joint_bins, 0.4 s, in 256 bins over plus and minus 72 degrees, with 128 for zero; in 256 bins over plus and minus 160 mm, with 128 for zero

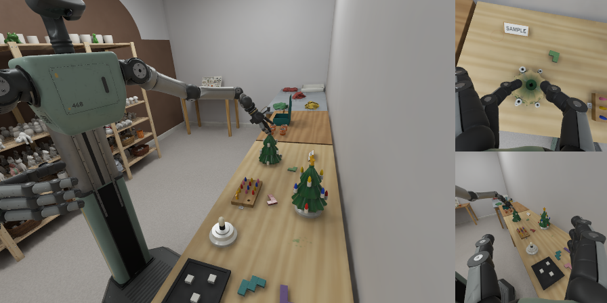R joints 21 63 -7 94 -63 50 132, 534 -279 493, 22 97 -11, 97 -23 -3, 126, tips 0 -75 145, 23 74 147, 0 74 147, -23 74 147. L joints 5 62 16 48 -53 -12 138, 489 799 207, 57 17 -81, 29 -96 1, 30, tips 0 25 145, 23 -101 130, 0 -23 147, -23 -99 132. Torso joints 925. Base. Camera 1010 -387 688, -53 73 -42, 83 55 -9

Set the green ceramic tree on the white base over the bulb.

128 128 128 128 128 128 128 255 128 128 128 128 128 128 128 128 128 128 128 128 129 127 126 126 129 128 127 62 128 128 128 128 128 128 128 128 128 128 128 128 128 128 128 128
